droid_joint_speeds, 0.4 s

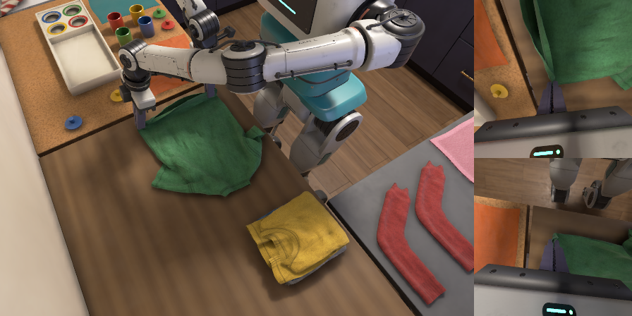R joints 112 23 -130 129 87 -57 99, 304 -124 38, 0 -6 -100, 0 100 -6, 3. L joints 90 -15 -112 50 -85 64 -114, 547 -126 38, 21 -8 -98, 2 100 -7, 3. Torso joints 356. Base. Camera 602 531 808, -27 -44 -86, -85 53 -1

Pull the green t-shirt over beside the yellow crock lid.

[-0.16, 0.17, 0.07, 0.03, -0.18, -0.07, -0.01, 0.86, -0.04, 0.12, 0.01, 0.15, -0.03, -0.17, 0.05, 0.89, 0.000, 0.000, 0.000, 0.000]
